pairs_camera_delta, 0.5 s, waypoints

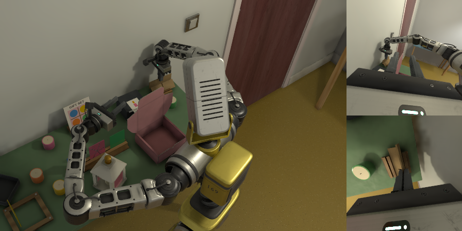R -67 -195 2138, -7 64 77, -55 -66 50, 2. L -211 -51 1595, 61 -58 54, 79 50 -35, 30. Base. Camera 1592, 7 -64 -76

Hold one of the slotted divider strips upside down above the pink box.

R: position x=-9 y=-9 z=-86 rotation rx=+0.2 ry=-1.4 rz=-1.4 grip=+2 | base forward=+0 left=+0 turn_left=+0.0
